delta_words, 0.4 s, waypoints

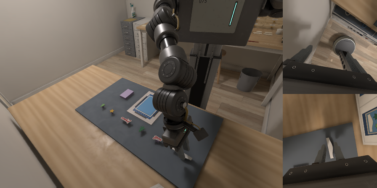R 109 465 245, 24 95 -19, -62 0 -79, 26. L 665 240 440, 0 100 0, -92 0 40, 110. Camera 516, -5 64 77, 100 8 0

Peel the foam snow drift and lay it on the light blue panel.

R down 15 away 1 tipaway 0 L right 0
